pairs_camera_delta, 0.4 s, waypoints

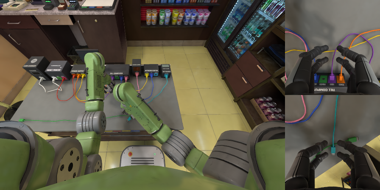R -72 116 656, 2 51 86, 77 54 -34, 24, tips 19 -20 147, 18 20 146, -18 20 147, -18 -20 147. L -244 -38 736, 0 54 84, -100 1 -1, 21, tips 18 18 147, 18 -18 147, -18 -19 146, -18 19 147. Base. Head 0 58. Camera 673, 0 -53 -85

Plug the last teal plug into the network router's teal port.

R: position x=+2 y=+0 z=+0 rotation rx=+0.0 ry=+0.3 rz=+0.5 grip=-1 thumb thumb_x=+0 thumb_y=+1 thumb_z=+0 index index_x=+0 index_y=+0 index_z=+0 middle middle_x=+0 middle_y=+0 middle_z=+0 ring ring_x=+0 ring_y=+0 ring_z=+0 | L: position x=+1 y=+1 z=+1 rotation rx=+0.0 ry=-0.1 rz=+0.0 grip=+1 thumb thumb_x=+0 thumb_y=+0 thumb_z=+0 index index_x=+0 index_y=-1 index_z=+0 middle middle_x=+0 middle_y=+0 middle_z=+0 ring ring_x=+0 ring_y=+1 ring_z=+0 | base forward=+0 left=+1 turn_left=+0.0 | head pan=-0.2 tilt=-0.1
